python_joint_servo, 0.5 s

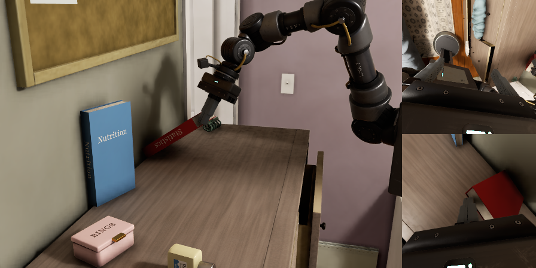R joints 151 1 109 105 53 23 159, 466 -572 130, 47 -18 -86, -8 -98 16, 0. L joints 162 10 -138 70 82 98 -49, 365 73 349, 3 -28 -96, 21 -94 28, 110. Torso joints 845. Camera 1321 199 458, -70 -64 -31, -67 74 -1
right.servo_j([2.628, 0.016, 1.895, 1.830, 0.918, 0.401, 2.768])
right.gripper.move(0.000)
left.servo_j([2.824, 0.174, -2.413, 1.223, 1.433, 1.708, -0.862])
left.gripper.move(0.110)
torso.move(0.845)

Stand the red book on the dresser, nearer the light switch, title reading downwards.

right.servo_j([2.728, 0.155, 2.005, 1.610, 0.782, 0.377, 3.008])
right.gripper.move(0.005)
left.servo_j([2.815, 0.171, -2.394, 1.213, 1.404, 1.718, -0.875])
torso.move(0.844)
